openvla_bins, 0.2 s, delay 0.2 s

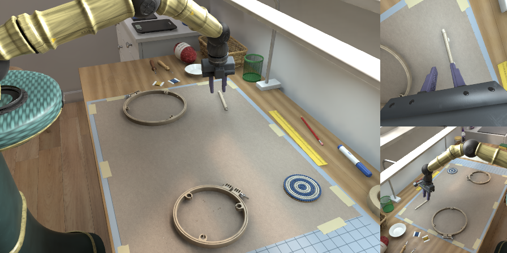R 101 -138 1177, 6 70 71, 100 -10 2, 32. Camera 1394, 0 -82 -58

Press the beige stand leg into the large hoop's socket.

131 129 131 129 127 126 75
